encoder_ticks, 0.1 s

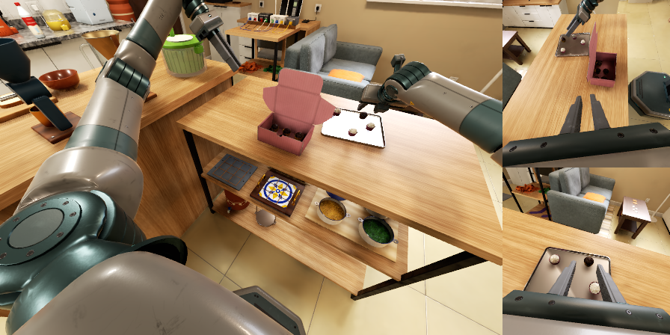R joints 90 10 -87 64 -126 59 50, 913 10 78, 72 16 -67, 22 -98 1, 50. L joints 88 55 -47 61 -76 107 -56, 679 469 214, 20 -58 -79, -94 -33 0, 20. Torso joints 537. Base. Camera 123 45 441, 57 37 -74, 54 -84 0
3076,2167,1062,2781,610,2717,2621,50,3045,2675,1512,2742,1180,3263,1413,20,537,0,0,2048

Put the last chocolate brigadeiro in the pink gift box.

3068,2127,1073,2658,626,2650,2549,50,3045,2675,1513,2743,1181,3263,1413,20,537,0,0,2048
